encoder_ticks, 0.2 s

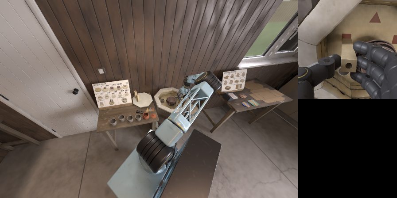R joints 99 70 35 68 142 -52 70, 204 -828 133, 6 0 -100, 65 76 3, 23, tips 0 -22 175, 30 19 176, 0 25 178, -30 17 176. Torso joints 679. Base. Head -52 46. Camera -11 139 1031, 43 -55 -72, -79 -61 0
3176,2846,2443,2823,3660,1456,2850,23,0,-22,175,30,19,176,0,25,178,-30,17,176,679,0,0,2048,1453,2571

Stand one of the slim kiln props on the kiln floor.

3169,2879,2433,2810,3648,1480,2851,9,0,-16,173,30,19,176,0,14,175,-30,18,176,679,0,0,2048,1453,2571
